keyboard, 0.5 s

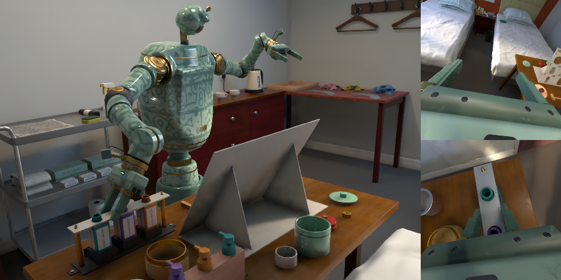R -273 422 852, -44 78 -44, -70 1 71, 39. L 393 104 1800, 62 40 -67, -73 0 -68, 110. Base. Camera 534, -1 27 96, 100 4 0

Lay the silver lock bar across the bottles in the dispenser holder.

R> z20
